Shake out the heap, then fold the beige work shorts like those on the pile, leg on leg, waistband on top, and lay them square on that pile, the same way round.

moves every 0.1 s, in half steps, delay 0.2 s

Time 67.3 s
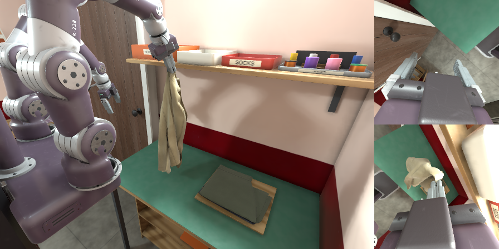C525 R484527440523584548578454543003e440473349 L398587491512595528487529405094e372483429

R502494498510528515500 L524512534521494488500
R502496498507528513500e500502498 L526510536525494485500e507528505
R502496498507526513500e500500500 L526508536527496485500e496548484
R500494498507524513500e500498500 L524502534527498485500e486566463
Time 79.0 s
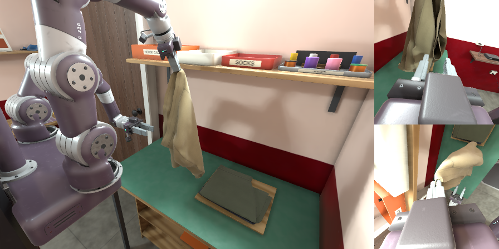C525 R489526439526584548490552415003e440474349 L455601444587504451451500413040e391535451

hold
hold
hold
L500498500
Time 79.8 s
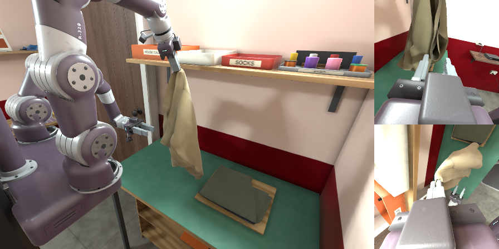C525 R489526439526584548491552415003e440474350 L455601445587504451451500413040e391535451

hold
hold
hold
hold
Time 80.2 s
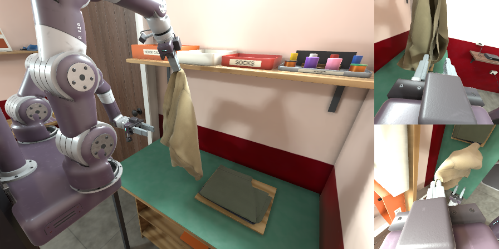C525 R489526439526584548491552415003e440474349 L455601444587504451451500413040e391535451

hold
L503498494
L511500489
L514502484
L514502482
L516502482
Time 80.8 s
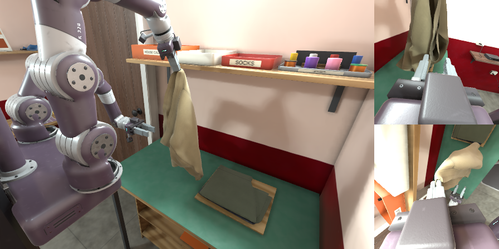C525 R489526439526584548491552415003e440474349 L457601443587504451451500413040e392535451

L518500482
L520500482
L522500480
L524500479
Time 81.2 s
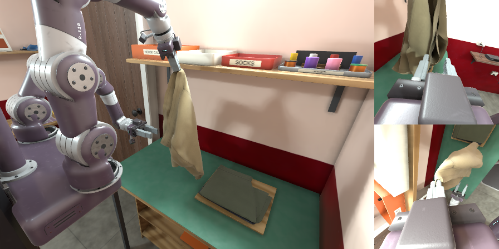C525 R489526439526584548491552415003e440474349 L461602440587504451451500413040e395536449

L524500479
L526498477
L528498477
L530496477
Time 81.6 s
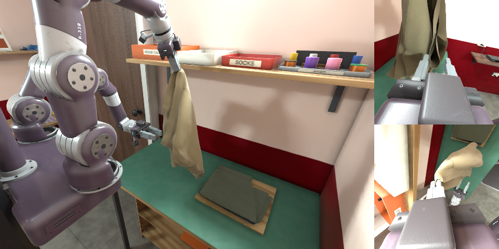C525 R489526439526584548491552415003e440474349 L467602436587504451451500413040e399536446

L532494479
L530490479
L526488481
L523486486
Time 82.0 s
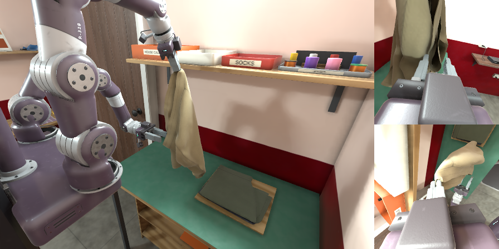C525 R489526439526584548491552415003e440474349 L474602431587504451451500413040e403536442

L519484488
L515482490
L513480493
L512478495
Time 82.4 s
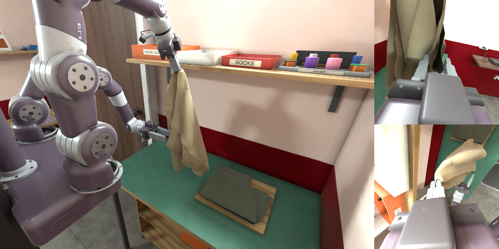C525 R489526439526584548491552415003e440474349 L478599429587504451451500413040e406534439

L510478495
L508478495
L506478495
L504486498
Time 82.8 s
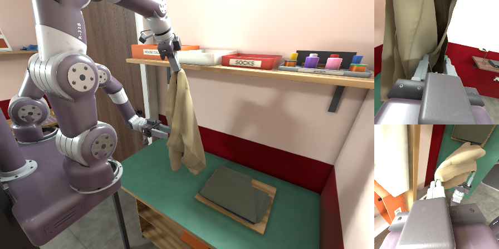C525 R489526439526584548491552415003e440474349 L482595428587504451451500413040e407531437

hold
R498498498
hold
hold
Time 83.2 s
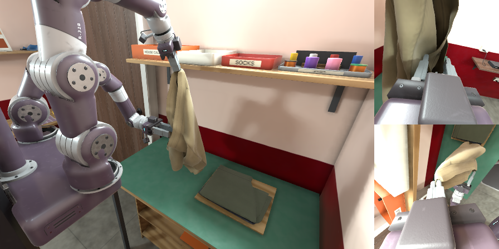C525 R489526439526584548491552415003e440474349 L483593427587504451451500413040e407529436

hold
hold
hold
hold
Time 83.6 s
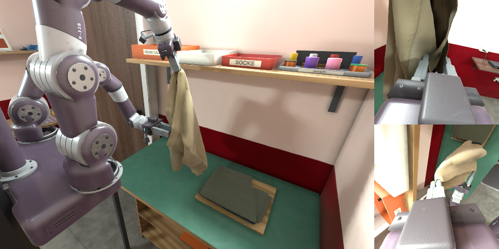C525 R489526439526584548491552415003e440474350 L483593427587504451451500413040e407529436

hold
hold
hold
hold
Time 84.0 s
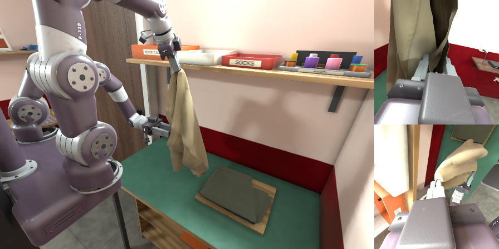C525 R489526439526584548491552415003e440474350 L483593427587504451451500413040e407529436

hold
hold
hold
hold
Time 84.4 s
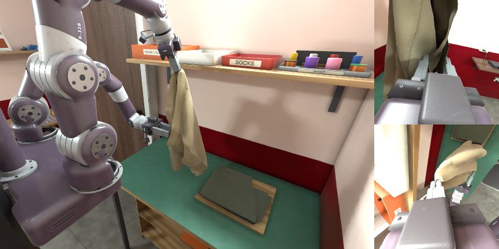C525 R489526439526584548491552415003e440474350 L483593427587504451451500413040e407529436

hold
hold
hold
hold
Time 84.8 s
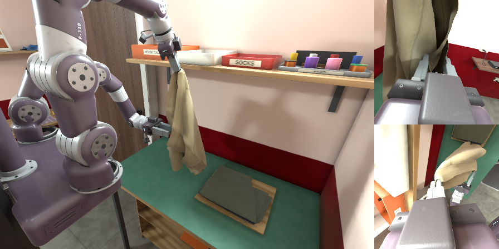C525 R489526439526584548491552415003e440474350 L483593427587504451451500413040e407529436

hold
hold
hold
hold
hold
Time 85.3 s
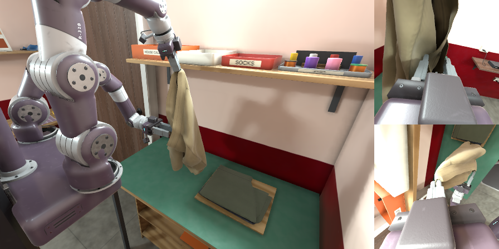C525 R489526439526584548491552415003e440474350 L483593427587504451451500413040e407529436

hold
hold
hold
hold
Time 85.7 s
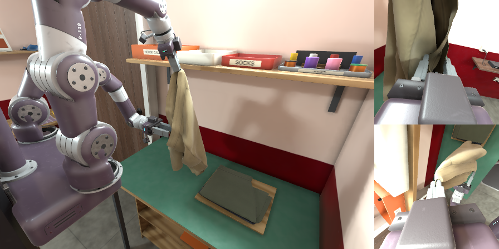C525 R489526439526584548491552415003e440474350 L483593427587504451451500413040e407529436

hold
hold
hold
hold
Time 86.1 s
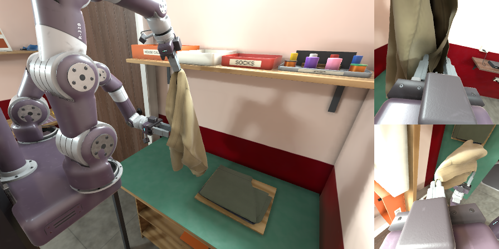C525 R489526439526584548491552415003e440474350 L483593427587504451451500413040e407529436

hold
hold
hold
hold
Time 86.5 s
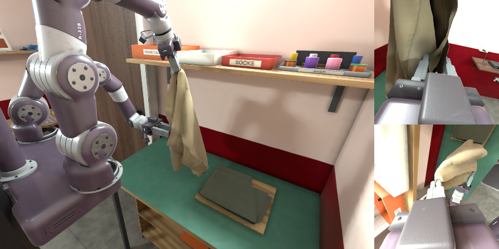C525 R489526439526584548491552415003e440474350 L483593427587504451451500413040e407529436

hold
hold
hold
hold
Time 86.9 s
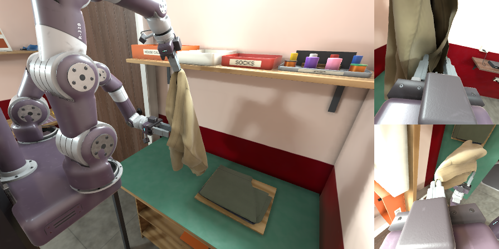C525 R489526439526584548491552415003e440474350 L483593427587504451451500413040e407529436

hold
hold
hold
hold
